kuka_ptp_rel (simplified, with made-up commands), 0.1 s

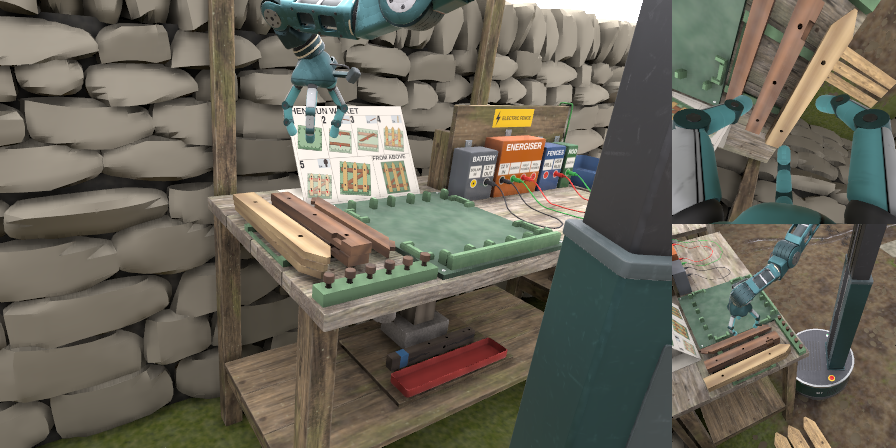R joints -56 58 36 -38 -112 -71, 433 412 240, 0 -1 -100, -47 88 0, 84, tips 0 -50 152, 44 25 152, -44 25 152. Torso joints 813. Base. Camera -516 377 388, 94 -3 -35, -1 -100 6

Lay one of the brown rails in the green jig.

PTP_REL {A1 0.01, A2 -0.49, A3 1.08, A4 -0.05, A5 -0.14, A6 -0.14}
SET_base({forward 13.4, left 0.2, turn_left 1.72})
